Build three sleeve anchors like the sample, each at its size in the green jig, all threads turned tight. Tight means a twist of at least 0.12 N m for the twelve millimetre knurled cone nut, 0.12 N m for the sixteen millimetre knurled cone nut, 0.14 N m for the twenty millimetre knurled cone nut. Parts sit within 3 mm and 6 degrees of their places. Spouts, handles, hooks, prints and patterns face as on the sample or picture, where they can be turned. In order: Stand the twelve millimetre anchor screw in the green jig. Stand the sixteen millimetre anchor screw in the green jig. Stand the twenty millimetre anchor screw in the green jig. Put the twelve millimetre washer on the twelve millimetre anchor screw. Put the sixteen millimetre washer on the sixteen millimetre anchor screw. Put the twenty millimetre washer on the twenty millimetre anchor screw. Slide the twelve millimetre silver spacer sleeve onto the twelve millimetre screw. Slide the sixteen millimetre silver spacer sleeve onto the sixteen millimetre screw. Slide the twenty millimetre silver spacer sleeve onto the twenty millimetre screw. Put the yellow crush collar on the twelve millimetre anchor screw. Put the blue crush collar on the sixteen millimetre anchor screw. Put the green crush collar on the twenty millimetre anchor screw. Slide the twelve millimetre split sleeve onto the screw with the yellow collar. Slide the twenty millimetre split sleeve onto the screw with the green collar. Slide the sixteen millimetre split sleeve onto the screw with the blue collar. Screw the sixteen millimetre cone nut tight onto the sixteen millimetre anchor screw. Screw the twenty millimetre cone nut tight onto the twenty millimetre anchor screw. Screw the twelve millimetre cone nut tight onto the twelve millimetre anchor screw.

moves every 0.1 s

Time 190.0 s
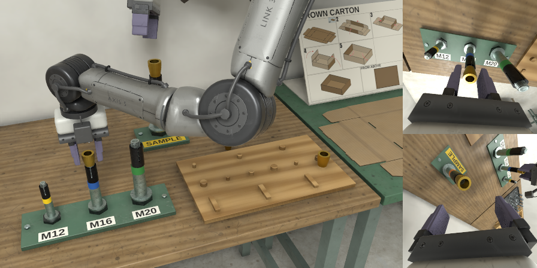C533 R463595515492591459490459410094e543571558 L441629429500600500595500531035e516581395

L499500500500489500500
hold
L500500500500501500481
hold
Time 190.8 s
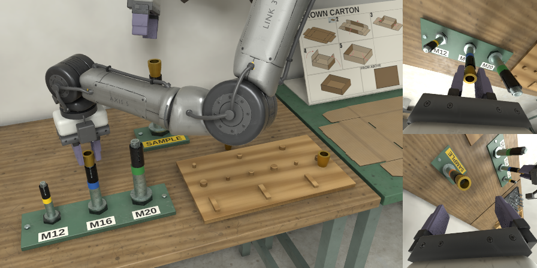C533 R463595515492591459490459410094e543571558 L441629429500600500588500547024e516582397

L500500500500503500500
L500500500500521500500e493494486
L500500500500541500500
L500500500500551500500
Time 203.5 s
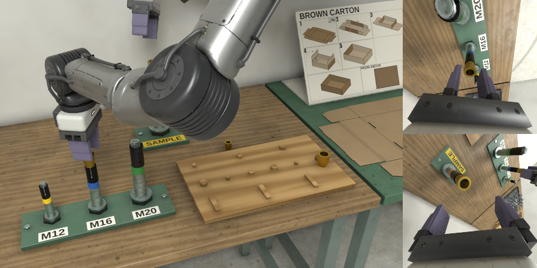C533 R463595515492591459490459410094e543571558 L441626429500600500498500400035e497562372

L501497500500453500500
L505490502500471500500
L512484504500490500510
L528487508
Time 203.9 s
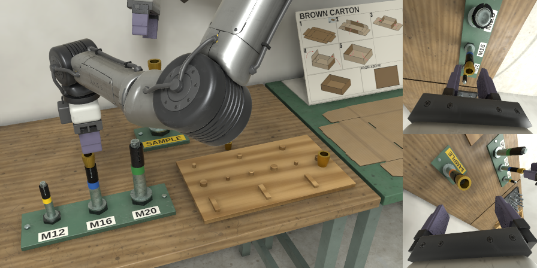C533 R463595515492591459490458410094e543571558 L445621430500600500533500406035e502565372

L543495512
L552500515e521504490
L553501516
L552502515
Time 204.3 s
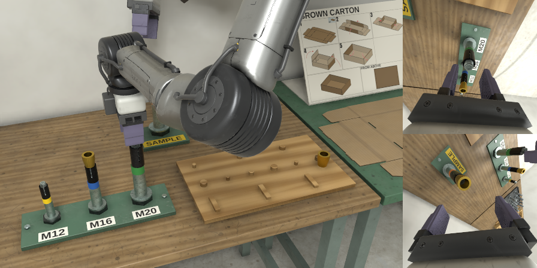C533 R463595515492591459490458410094e543571558 L467620436499600500533501406045e511567368

L552504515
L552506515
L551508515
L551510515
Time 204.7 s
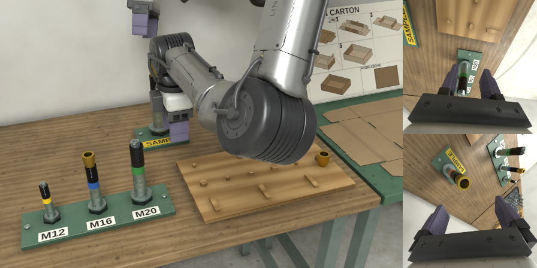C533 R463595515492591459490459410094e543571558 L489623443500600500533501405045e522571368

L551512515
L551513515
L551515515e527509508
L550515515e526508509
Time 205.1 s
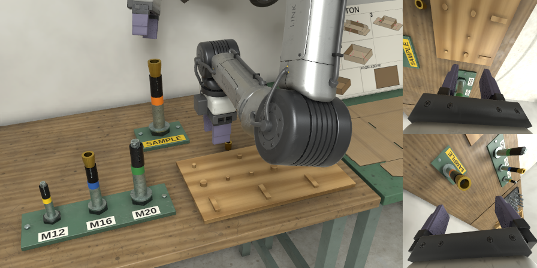C533 R463595515492591459490459410094e543572558 L511629450500600500533500405045e534575371

L549515515e529507510
L550515514e531506511
L550515514e530506511
L550515514e530505512
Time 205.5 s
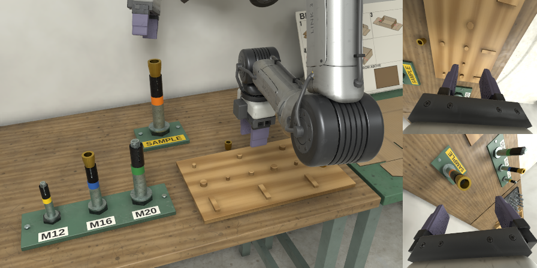C533 R463595515492591459490459410094e543572558 L530635455500600500533500405045e547578376

L550515515e530504513
L550515515e530502514
L550515515e529501515
L550514514e529501516
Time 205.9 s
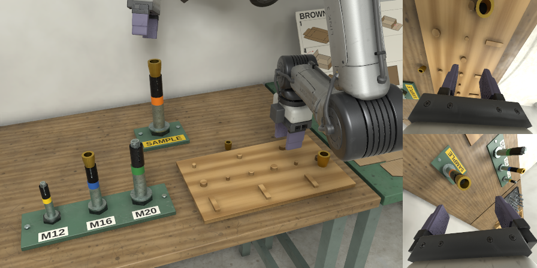C533 R463595515492591459490459410094e543571558 L555642463500600500533500405045e560579382

L550514514e528500516
L550515514e527500518
L546515513e524499518
L531516509e515500515
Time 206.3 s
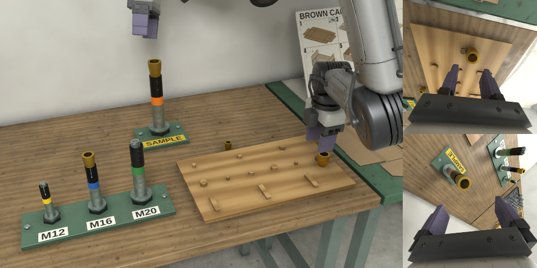C533 R463595515492591459490459410094e543572558 L575649469500600500533500405045e572579389

L516516505e506501510
L505511502
L502504501
L501501500
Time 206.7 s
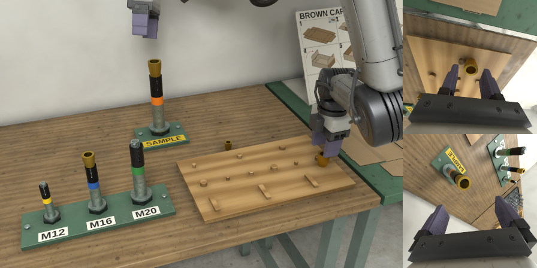C533 R463595515492591459490459410094e543571558 L578653470500600500533500405045e573579392

hold
hold
hold
L500508499
L501517498
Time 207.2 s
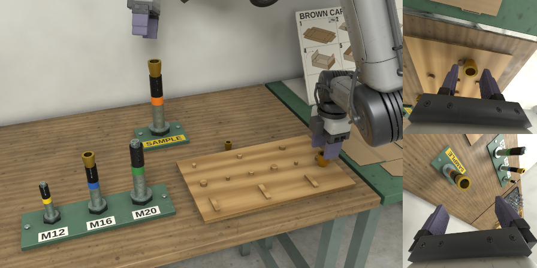C533 R463595515492591459490459410094e543571558 L578655469500600500533500405045e573579393

L501520498
L500517499
L499510500
hold
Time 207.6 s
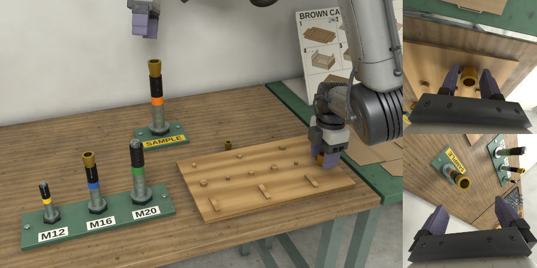C533 R463595515492591459490459410094e543571558 L578661469500600500533500405045e573580395

hold
L500500500500500500476
hold
hold
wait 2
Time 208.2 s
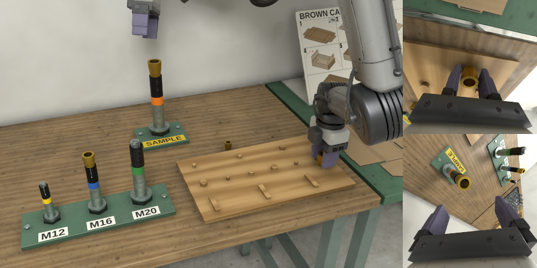C533 R463595515492591459490459410094e543571558 L578661469500600500533500405032e573580395

hold
hold
hold
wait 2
L500490500
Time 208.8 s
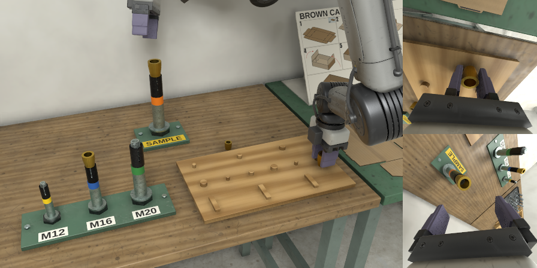C533 R463595515492591459490459410094e543571558 L578661469500600500533500405030e573580395

L499478500e501497492
L493466498e499496486
L484459495499499500500e497495483
L470464491499494500500e493496483
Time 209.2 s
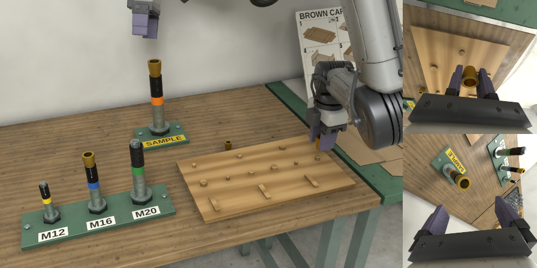C533 R463595515492591459490459410094e543571558 L574648468500600500533500406030e572578389

L458475488500489500500e489497484
L451483487500486500500e487499485
L450485486500484500500e487499488
L450486486500483500500e488499490
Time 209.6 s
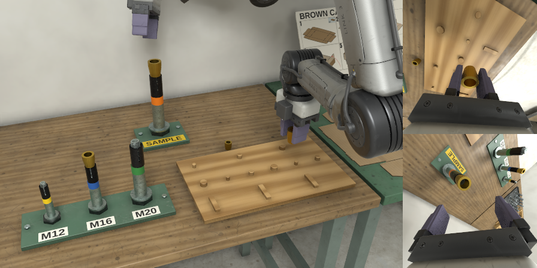C533 R463595515492591459490459410094e543572558 L552638462501600500554500416030e567578383

L451487486500483501500e488500492
L451487487499483501500e487501495
L451486487500483500500e486501497
L450486487500483500500e486502498
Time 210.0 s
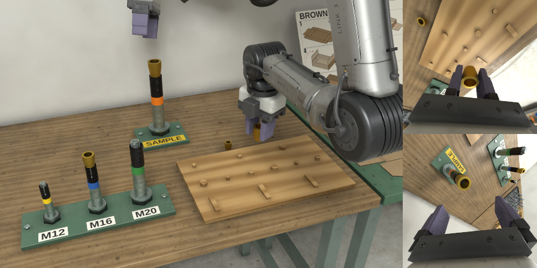C533 R463595515492591459490459410094e543571558 L531632456500600500573500432030e562578380

L450486486500483500500e485503500
L450486487500483500500e484504502
L450486487499483501500e483505504
L451487486499483501500e483505506
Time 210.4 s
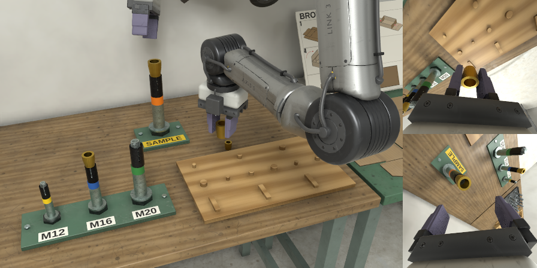C533 R463595515492591459490459410094e543572558 L509626450500600500588500453030e555579381

L451486486500483500500e481505507
L451486486500483500500e479506509
L450486487500483500500e477506511
L451486487500483500500e475505512
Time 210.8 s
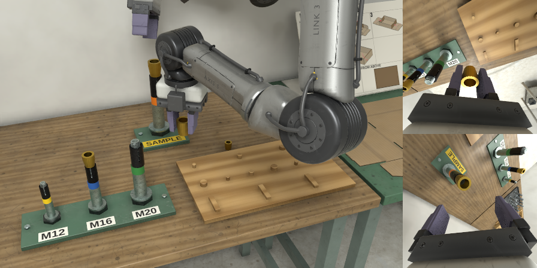C533 R463595515492591459490459410094e543572558 L488620444501600500597500477030e546582384

L451486487500483501500e473504512
L451487486499485501500
L454488487499488500500
L467497491500493500500
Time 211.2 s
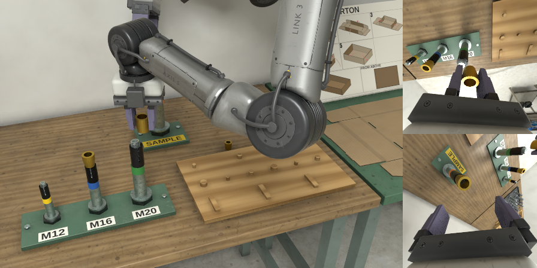C533 R463595515492591459490459410094e543572558 L468615438500600500600500498030e534583389

L481507495
L493508498
hold
hold
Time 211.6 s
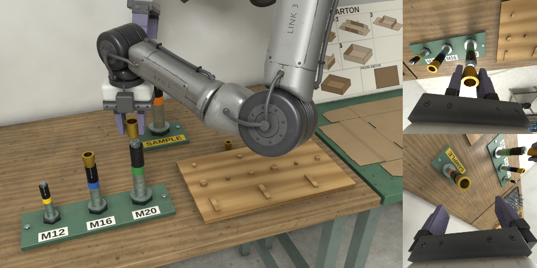C533 R463595515492591459490459410094e543572558 L464617437500600500600500499030e531583390

hold
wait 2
L500501500500484500500
L500501500500468500500
L501502501500461500500e515509527
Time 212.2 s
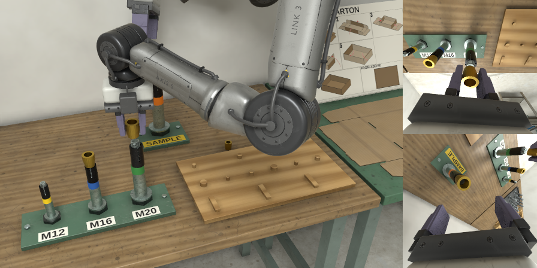C533 R463595515492591459490459410094e543572558 L465617437500600500598500522030e534585396

L500502500500461500500
L500501499500461500500
L500501500500464500500
L500504500499478500500e510503524
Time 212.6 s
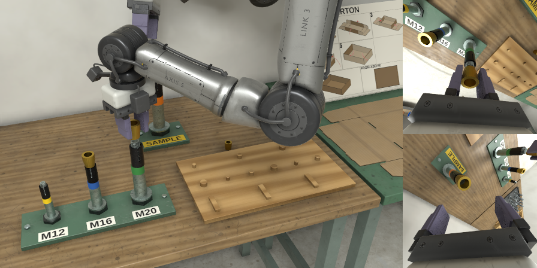C533 R463595515492591459490459410094e543572558 L465618437500600501570499571030e540588408

L500507499
L500508499
L501507500500504500500
L500503501500522500500
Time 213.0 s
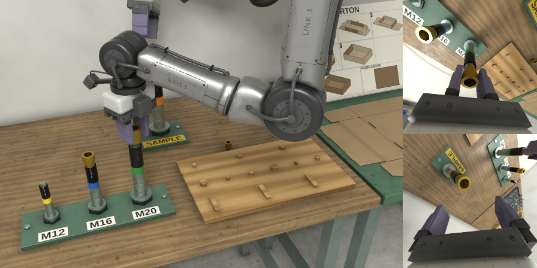C533 R463595515492591459490459410094e543571558 L465621437500600500567500575030e541588411

L500503500500542500500
L500503499501552500500e483492457
L501503500500553500500
L501503500500554500500
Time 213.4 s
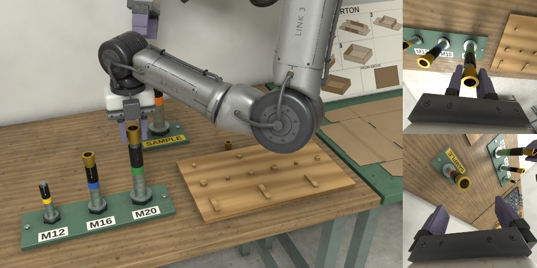C533 R463595515492591459490458410094e543572558 L465621437500600500599500516030e535585396

L501503500500554500500e476484461
L501503500500554500500
L501503500500554500500
L501502500500554500500
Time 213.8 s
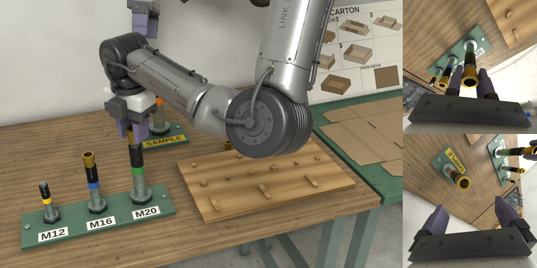C533 R463595515492591459490458410094e543571558 L465621437499600500581500441030e524578381

L501502500500554499500
L501502500500554499500
L501502500500554500500
L501502500500554500500
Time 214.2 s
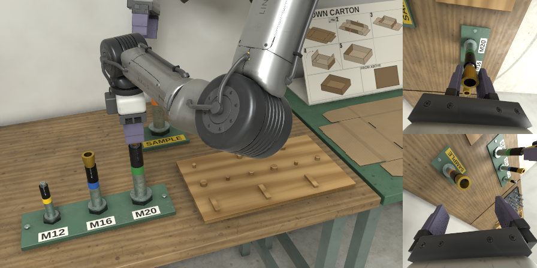C533 R463595515492591459490459410094e543571558 L465621437499600500515500401030e514570371

L501502500500554500500
L501502500499554500500
L501502500499554500500
L501502500499554499500
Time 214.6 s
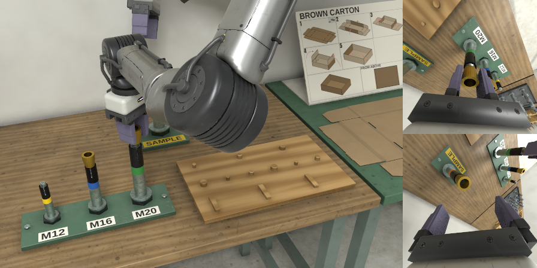C533 R463595515492591459490459410094e543571558 L465621437499600500448500415030e505562366

L501502499499554500500
L501502499500554500500
L501502499500554500500
L501502500499554500500
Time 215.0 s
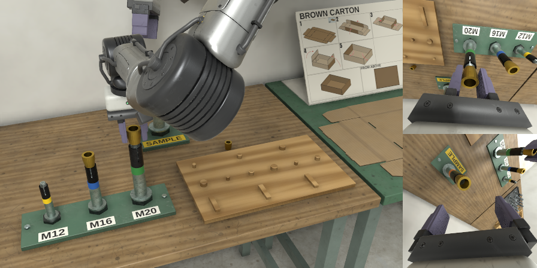C533 R463595515492591459490459410094e543571558 L465621437500600501403500477030e497555364

L501502500499554500500
L500502500500554500500
L500502499500554500500
L501502500500553500500
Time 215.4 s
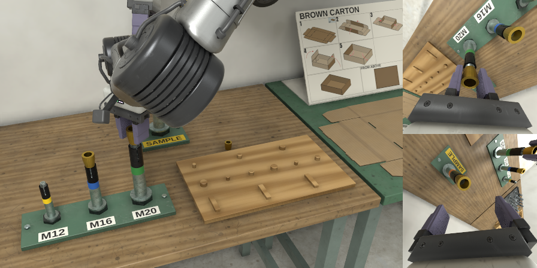C533 R463595515492591459490459410094e543571558 L465621437500600500421500561030e491550364

L501502500500554500500
L501502500500554500500
L501502500500554500500
L501502500500554500500
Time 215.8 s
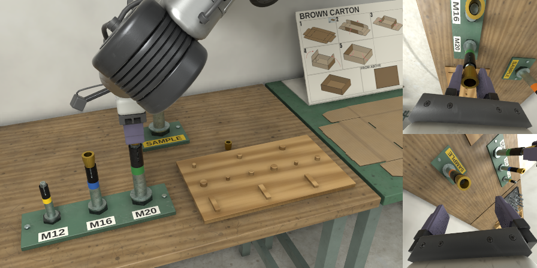C533 R463595515492591459490459410094e543571558 L465622437500600500488500599030e486545364

L501502499500553500500
L501502499500553500500
L501502500500554500500
L501502500500554500500
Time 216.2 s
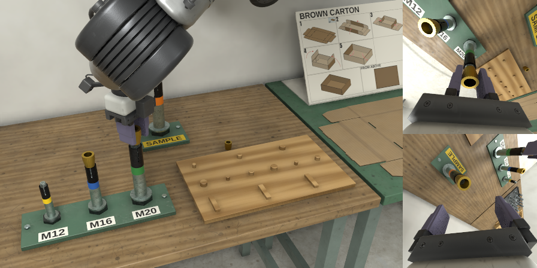C533 R463595515492591459490459410094e543571558 L465622437500600500553500585030e482541365

L501502500500551500510
L501502500500532500500
hold
L501502499500502500500
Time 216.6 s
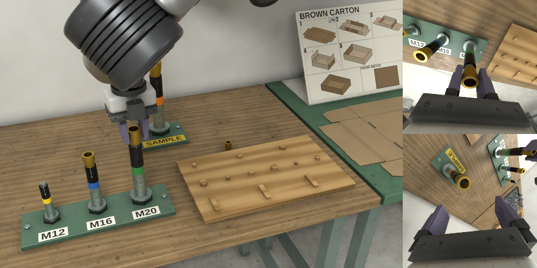C533 R463595515492591459490459410094e543571558 L465622437500600500591500542030e480539365

hold
L500501500
hold
L500500500
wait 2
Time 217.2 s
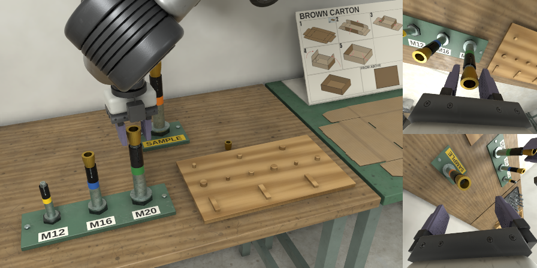C533 R463595515492591459490459410094e543571558 L465622437500600500591500541040e480539365

L500500500500478500500
L500500500500455500500
L501500500500446500500
L500500500500446500500
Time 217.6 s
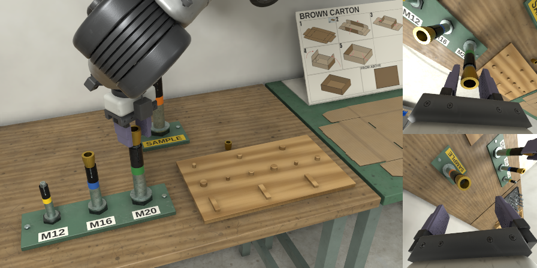C533 R463595515492591459490459410094e543571558 L465622437500600500566500575040e483542365

L500500500500446500500
L500501500500446500500
L500501500500446500500
L500500500500446500500
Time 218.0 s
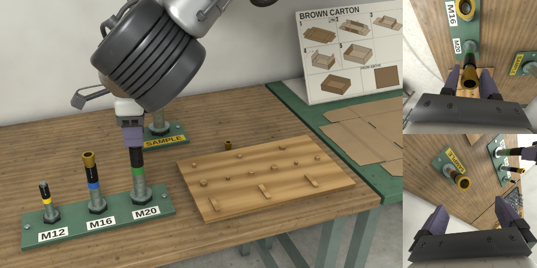C533 R463595515492591459490459410094e543571558 L465622437500600500481500598040e487546364

L500500500500446500500
L500500500500446500500
L500500500500446500500
L500500500500446500500
